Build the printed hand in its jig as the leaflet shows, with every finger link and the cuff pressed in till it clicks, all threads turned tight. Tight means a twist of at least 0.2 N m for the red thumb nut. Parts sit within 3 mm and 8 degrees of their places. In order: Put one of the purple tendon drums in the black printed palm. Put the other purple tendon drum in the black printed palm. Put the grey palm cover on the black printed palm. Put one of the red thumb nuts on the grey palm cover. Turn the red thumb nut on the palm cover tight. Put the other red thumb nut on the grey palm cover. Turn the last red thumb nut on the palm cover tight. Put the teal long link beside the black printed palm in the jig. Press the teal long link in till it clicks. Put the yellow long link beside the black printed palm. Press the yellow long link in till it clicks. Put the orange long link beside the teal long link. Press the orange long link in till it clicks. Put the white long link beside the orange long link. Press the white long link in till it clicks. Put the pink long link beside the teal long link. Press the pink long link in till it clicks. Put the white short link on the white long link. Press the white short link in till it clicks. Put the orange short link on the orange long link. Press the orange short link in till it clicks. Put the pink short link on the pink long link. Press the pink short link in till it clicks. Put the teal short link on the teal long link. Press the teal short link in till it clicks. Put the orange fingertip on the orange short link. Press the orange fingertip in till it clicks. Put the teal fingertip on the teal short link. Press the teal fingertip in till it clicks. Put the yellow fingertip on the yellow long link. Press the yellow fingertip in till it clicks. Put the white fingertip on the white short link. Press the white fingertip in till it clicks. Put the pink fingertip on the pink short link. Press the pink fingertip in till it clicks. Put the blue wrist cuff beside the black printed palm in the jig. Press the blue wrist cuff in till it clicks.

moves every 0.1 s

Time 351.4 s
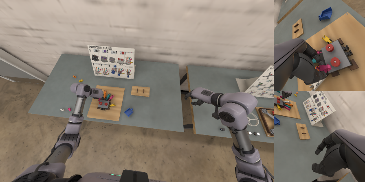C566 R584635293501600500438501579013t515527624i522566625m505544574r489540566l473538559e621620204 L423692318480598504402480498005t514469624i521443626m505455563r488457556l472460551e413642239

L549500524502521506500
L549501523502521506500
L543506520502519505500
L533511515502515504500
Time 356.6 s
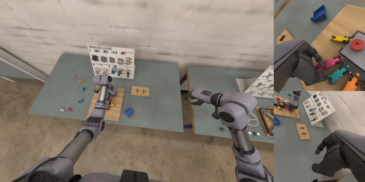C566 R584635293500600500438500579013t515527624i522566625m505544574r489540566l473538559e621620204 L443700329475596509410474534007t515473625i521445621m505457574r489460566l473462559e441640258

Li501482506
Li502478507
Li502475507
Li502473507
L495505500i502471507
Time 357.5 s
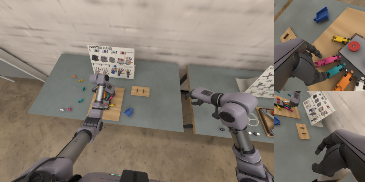C566 R584634293500600500438500579013t515527624i522566625m505544574r489540566l473538559e621619204 L439695330475596507407474526023t515473625i524413628m505457574r489460566l473462559e438640258

L472489497500470498500t500503500i499513499
L464493495500460496500i498516498
L459497493501454495500i499512498
L457501492501451495500
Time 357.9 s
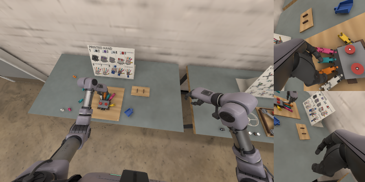C566 R584635294500600500438500579013t515527624i522566625m505544574r489540566l473538559e621619204 L424692327479598494407478470018t515476625i523429626m505457574r489460566l473462559e422642248

L455501492502450495500
L455501492503450495500
L455501491504450496500
L457502491505451497500
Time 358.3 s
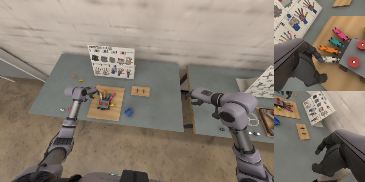C566 R584635294500600500438500579013t515527624i522566625m505544574r489540566l473538559e621619204 L406693323493599487449485415018t515476625i522430626m505457574r489460566l473462559e402640232

L457502491505450498500
L456502491506449499500
L457501491506451501500
L456501491505450502500
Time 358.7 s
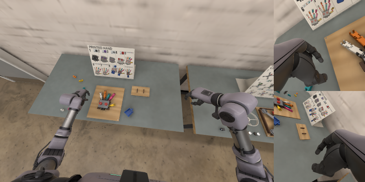C566 R584635293500600500438500579013t515527624i522566625m505544574r489540566l473538559e621619204 L391693320502600491510491401018t515476625i522430626m505457574r489460566l473462559e394637219

L456502491505450502500
L460502492504453503500
L465502491503458504500
L473501494502467504500
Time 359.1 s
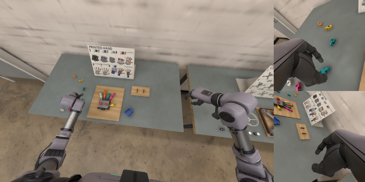C566 R584635293500600500438500579013t515527624i522566625m505544574r489540566l473538559e621619204 L373693317502600499574498433018t515476625i522430626m505457574r489460566l473462559e396638218

L481501496501478503500
L489501498500487502500
L496501499500495501500
hold
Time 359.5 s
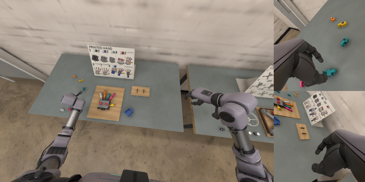C566 R584635293500600500438500579013t515527624i522566625m505544574r489540566l473538559e621619204 L369694316501600500584500445018t515476625i522430626m505457574r489460566l473462559e397638220

hold
L500508500
L499517500
L500523499
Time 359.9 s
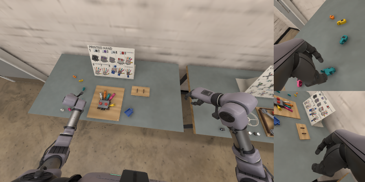C566 R584635293500600500438500579013t515527624i522566625m505544574r489540566l473538559e621619204 L368698316500600500584500445018t515476625i522430626m505457574r489460566l473462559e399639221

L500524499t500498500i500503500
L500518500t500495500i499506500
L500510500500499500500t500494500i499506500
L499504500t500494500i499507500
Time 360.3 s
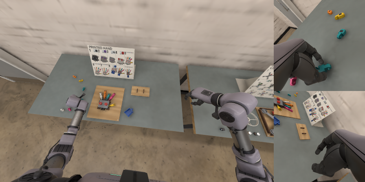C566 R584635293500600500438500579013t515527624i522566625m505544574r489540566l473538559e621619204 L368705316500600500584500446010t515471625i522436626m505457574r489460566l473462559e403641222

Lt500495500i499507500
Lt500495500i499507500
L500500500t500499499i500503499
Lt501493498i499507497m500500499
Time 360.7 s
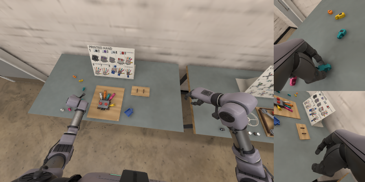C566 R584635293500600500438500579013t515527624i522566625m505544574r489540566l473538559e621619204 L368705316500600500584500446006t514470625i522440626m505457574r489460566l473462559e403641223

Lt502487496i499512495m500500497r500500497l500500497
Lt502484495i499514494
L500499500m500500497r500500497
L501489500500501500500i499515494m500500497r500500497l500500498
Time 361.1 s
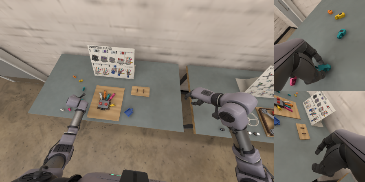C566 R584635293500600500438500579013t515527624i522566625m505544574r489540566l473538559e621619204 L368704316500600500584500446004t513467624i522441625m505457571r489460563l473462556e403641223

L502478501500503500500m500500497l500500498
L509472503499511500500t504486496m500500497r500500497l500500498
L518472506498521499500
L530481510496533498500m500500497r500499497l500499498
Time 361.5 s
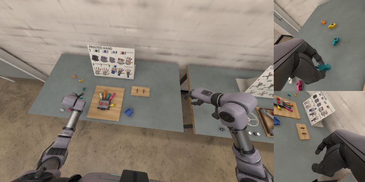C566 R584635293500600500438500579013t515527624i522566625m505544574r489540566l473538559e621619204 L374693318500600498571498429004t514468624i521441625m505457568r489460559l473462554e398639219

L539490513495542497500
L545497514494548497500
L546499515494550499500m500500497r500499498l500499498
L546499516494550500500
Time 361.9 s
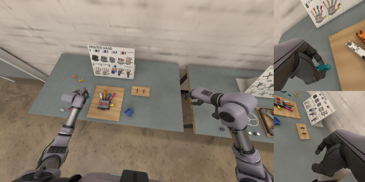C566 R584635293500600500438500579013t515527624i522566625m505544574r489540566l473538559e621619204 L392692323497599489509489401004t514468624i521441625m505456564r488459557l472461552e398639222

L548499516494551500500
L547500515494551501500m500499499r500498499l500499499
L548500514495551503500
L549499514496551504500
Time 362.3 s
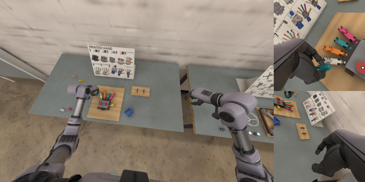C566 R584635293500600500438500579013t515527624i522566625m505544574r489540566l473538559e621620204 L409692328486598487448481416004t514468624i521441625m505456563r488457556l472460551e408641235

L548499514496550504500
L548499513497550505500
L547500513498549505500
L541505510499543505500
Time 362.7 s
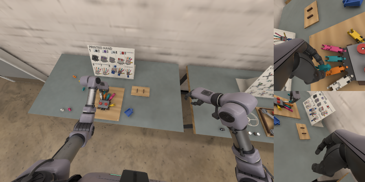C566 R584635293501600500438501579013t515527624i522566625m505544574r489540566l473538559e621620204 L431692334472596501406473480004t514468624i521441625m505456563r488457555l472460551e426642251

L532510508500535504500
L519514504500522502500
L509515502500510501500t505485496
L502510501
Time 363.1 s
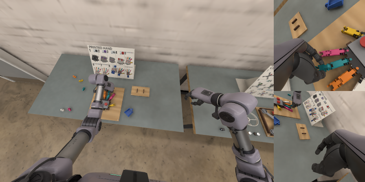C566 R584635293500600500438500579013t515527624i522566625m505544574r489540566l473538559e621619204 L437698336471595509405470505005t514468624i521441625m505456563r488457555l472460551e437640258

hold
L500500500500500500500
hold
hold
L501503500501498501500
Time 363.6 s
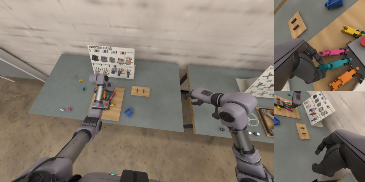C566 R584635293500600500438500579013t515527624i522566625m505544574r489540566l473538559e621619204 L438698336470595509405470505005t515468624i521441625m505456563r488457555l472460551e437640258

L501505500502496501500
L502504499502496501500
L501502499
L501501500500500499500
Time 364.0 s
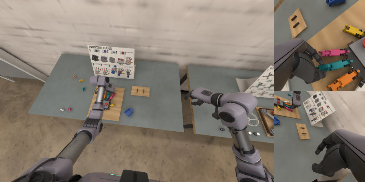C566 R584635293500600500438500579013t515527624i522566625m505544574r489540566l473538559e621619204 L438699336469595509405469500005t515468624i521441625m505456563r488457555l472460551e438641256

L501501500499500497500
L499502500497500491500
L497503501495500486500
L495504501495500483500
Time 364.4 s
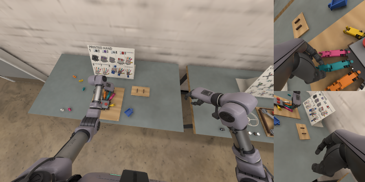C566 R584635294500600500438500579013t515527624i522566625m505544574r489540566l473538559e621619204 L438700336480598505402480502005t514468625i521442625m505456563r488457555l472460551e434639259

L495504502496500484500
L496505501497500488500
L498505501498500493500
L499503500499500496500
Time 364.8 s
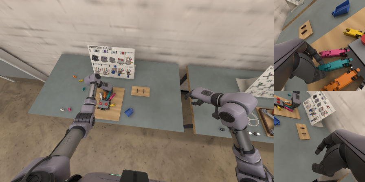C566 R584635293500600500438500579013t515527624i522566625m505544574r489540566l473538559e621619204 L437702336497600501400497503005t515468625i521441625m505456563r488457555l472460551e428634264

Lt503484495i499514495
hold
hold
Lt502488496i499511496
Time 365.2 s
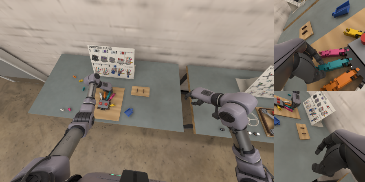C566 R584635293500600500438500579013t515527624i522566625m505544574r489540566l473538559e621619204 L437702336499600500400499502005t514468624i521441626m505456563r488457555l472460551e427634264

Lt501496499i500504499
Lt500501500i500500499
Li500499500
Lt501501500
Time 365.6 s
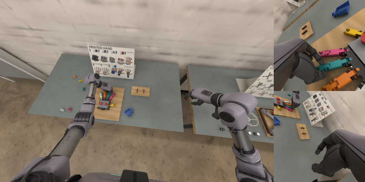C566 R584635293500600500438500579013t515527624i522566625m505544574r489540566l473538559e621619204 L437702336499600500400499502007t514469625i522439626m505456563r488457555l472460551e427634264

Lt501501500i500499500
Lt500503500i500497500
Lt501506500i501494500m500501503r500501503l500501502
Lt500504500i500495500m500501507r500501505l501502505
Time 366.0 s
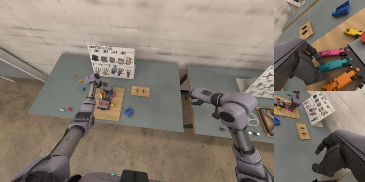C566 R584635293500600500438500579013t515527624i522566625m505544574r489540566l473538559e621619204 L437702336499600500400499502011t515472625i522436626m505456563r488457556l472460551e427634264

Lt500501500m500501509r500501505l501503506
L500499500t500499500r500501505l500502506
L500495500500500501500m500500505r500501505
L499491499500500503500r500501504l500500503
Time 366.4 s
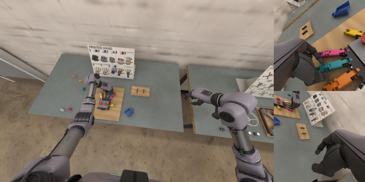C566 R584635293500600500438500579013t515527624i522566625m505544574r489540566l473538559e621619204 L437702336498600500400498502014t515474625i522433626m505457572r488458563l473463558e427634264

L495489498500502510500r500501503
L491490495500503516500r500501502
L491492495501503517500
L492496496501503514500
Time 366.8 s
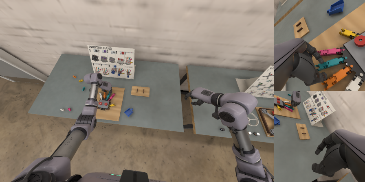C566 R584635293500600500438500579013t515527624i522566625m505544574r489540566l473538559e621619204 L433698335480598502402480506014t515473625i522433626m505457574r489460566l473463560e430637261

L495500498500502509500
L499503500
L501507500
L502510499
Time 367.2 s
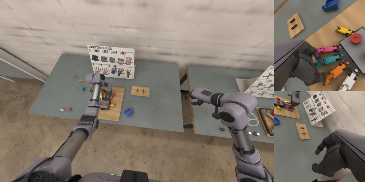C566 R584635294500600500438500579013t515527624i522566625m505544574r489540566l473538559e621619204 L432698334473596502404472507013t515473625i522435625m505457574r489460566l473463560e433638260

L502513499
L501515498
L499514498i501492503
L497514498i501488505
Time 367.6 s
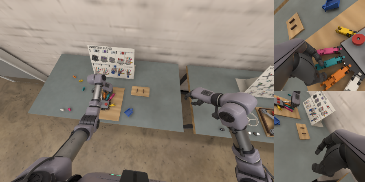C566 R584635294500600500438500579013t515527624i522566625m505544574r489540566l473538559e621620204 L434700334473596502404473508008t515473625i521444621m505457574r489460566l473463560e434638260

Li501484506
L495512499i502481507
Li502477507
Li502475507
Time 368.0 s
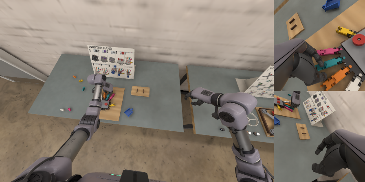C566 R584635293500600500438500579013t515527624i522566625m505544574r489540566l473538559e621620204 L434700334473596502404473508007t515473625i521446622m505457574r489460566l473463560e434638261

R500500498500498500500 L494510499i502473507
R500499491500490500500 L493500499i503470506
R500499482500480500500 L491490499501499501500i503470505
R501500471500467500500 L492487497500494500500i502473502
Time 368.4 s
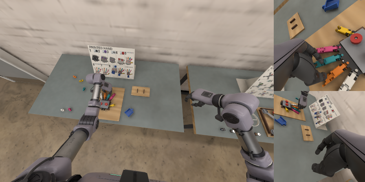C566 R584635290501600500427501569013t515527624i522566625m505544574r489540566l473538559e627610201 L432697334472596502404472507016t515473625i523427628m505457574r489460566l473463560e433638260

R502500463500459501500 L490487494500486499500t500499500i501487500
R501499467500463501500 L478488490499474498500t500502500i499508499
R500499475500472501500 L467490486499463498500t500503500i499515499
R498500486499485501500 L461494483499456497500i499515498
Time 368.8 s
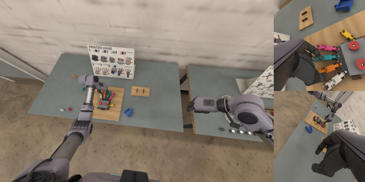C566 R584635277501600501403500526013t515527624i522566625m505544574r489540566l473538559e637586198 L424692330475597492407474474020t515474625i523422627m505457574r489460566l473463560e422640252

R500500494499494501500 L458497480500450497500
L458499479500450497500
L458499479501450496500
L458499479502450496500
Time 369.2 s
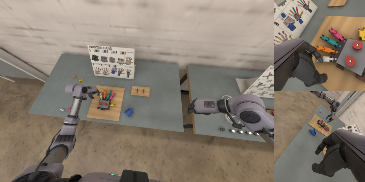C566 R584635276500600500402500520013t515527624i522566625m505544574r489540566l473538559e637586198 L407691321491597479446477419018t515476625i522430626m505457574r489460566l473463560e401639233

L457499478503449497500
L458499478503449498500
L459499478503450498500
L458499477503448498500
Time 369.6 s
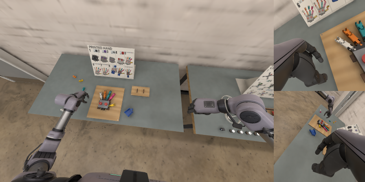C566 R584635276500600500402500521013t515527624i522566625m505544574r489540566l473538559e637586198 L389691312510598483515482403018t515476625i522430626m505457574r489460566l473463560e386631215

L459499477503449499500
L459500477503449500500
L460500477503450501500
L459500477503448502500
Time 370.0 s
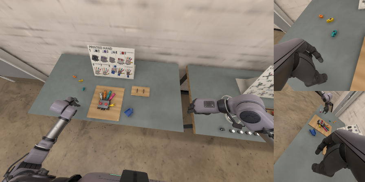C566 R584635276500600500402500521013t515527624i522566625m505544574r489540566l473538559e637586198 L373690303518598498577485437018t515476625i522430626m505457574r489460566l473463560e379623207

L460499477503449503500
L460499477502448503500
L460499477501448503500
L461499478501449503500
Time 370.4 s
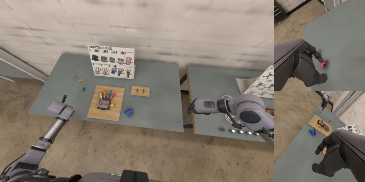C566 R584635276500600500402500521013t515527624i522566625m505544574r489540566l473538559e637586198 L356689295510599514599489505018t515476625i522430626m505457574r489460566l473463560e378622208

L460499477500449503500
L460499477499448504500
L463499479499450504500
L466500481498453503500
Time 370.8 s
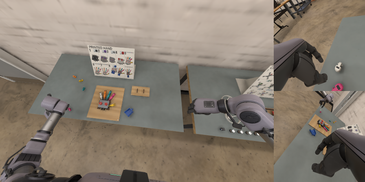C566 R584635276500600500402500521013t515527624i522566625m505544574r489540566l473538559e637586198 L338689286493598516570493571018t515476625i522430626m505457574r489460566l473463560e378622217

L471499484498460502500
L480500488498471501500
L489500492498482500500
L496501496499491500500
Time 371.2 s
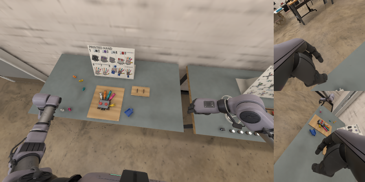C566 R584635276500600500402500521013t515527624i522566625m505544574r489540566l473538559e637586198 L328689280486598510534496594018t515476625i522430626m505457574r489460566l473463560e379622228

hold
hold
hold
hold
hold
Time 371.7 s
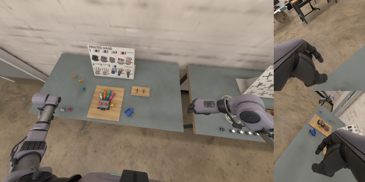C566 R584635276500600500402500521013t515527624i522566625m505544574r489540566l473538559e637586198 L328689280485598509531496595018t515476625i522430626m505457574r489460566l473463560e380622229

R499500500
hold
hold
hold
B503500500
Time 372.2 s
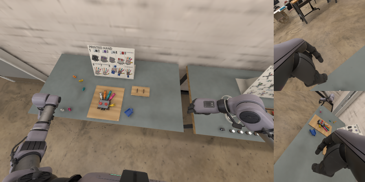C566 R584635276500600500402500521013t515527624i522566625m505544574r489540566l473538559e637587198 L328689280485598509531496595018t515476625i522430626m505457574r489460566l473463560e380622229

B509500501
R500500502 B518500501
R500500502 B527499501
B537499502
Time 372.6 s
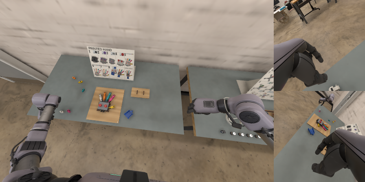C566 R584635276500600500402500521013t515527624i522566625m505544574r489540566l473538559e637588198 L328689280485598509531496595018t515476625i522430626m505457574r489460566l473463560e380622229

B545499503
B553499503
B559499503
B565499503
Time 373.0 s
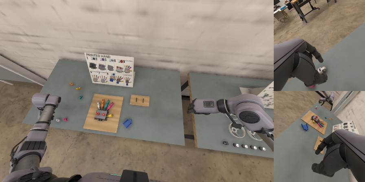C566 R584635276500600500402500521013t515527624i522566625m505544574r489540566l473538559e637588198 L328689280485598509531496595018t515476625i522430626m505457574r489460566l473463560e380622229

B568499503
B570498504
B570498504
B572499504
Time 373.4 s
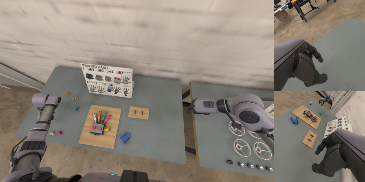C566 R584635276500600500402500521013t515527624i522566625m505544574r489540566l473538559e637588198 L328689280485598509531496595018t515476625i522430626m505457574r489460566l473463560e380622229

B571499503
B567499503
B564499503
B559499504
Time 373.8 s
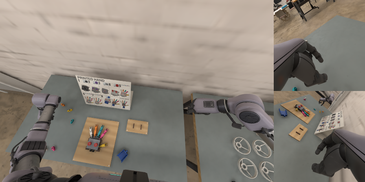C566 R584635276500600500402500521013t515527624i522566625m505544574r489540566l473538559e637588198 L328689280485598509531496595018t515476625i522430626m505457574r489460566l473463560e379622229

B552499503
B545499502
B536499502
B527499502
